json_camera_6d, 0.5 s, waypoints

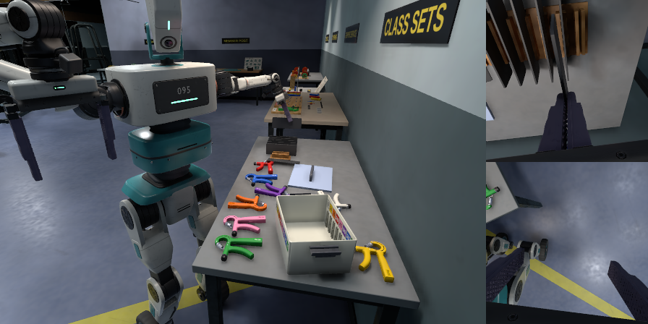R -340 1 553, 1 92 40, -70 29 -65, 128. L 283 -255 1621, 43 85 30, 17 -40 90, 3. Base. Camera 606, -1 -92 -40
{"right": {"position": [-0.340, 0.001, 0.553], "rotation": [0.717, 0.273, -0.641, -0.697, 0.294, -0.655], "gripper": 0.128}, "left": {"position": [0.283, -0.255, 1.621], "rotation": [-0.885, 0.341, 0.317, 0.167, -0.403, 0.900], "gripper": 0.003}, "base": [0.000, 0.000, 0.000]}

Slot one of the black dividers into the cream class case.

{"right": {"position": [-0.341, 0.001, 0.553], "rotation": [0.718, 0.273, -0.641, -0.696, 0.295, -0.654], "gripper": 0.128}, "left": {"position": [0.300, -0.187, 1.443], "rotation": [-0.886, 0.361, 0.290, 0.132, -0.404, 0.905], "gripper": 0.000}, "base": [0.000, 0.000, 0.000]}
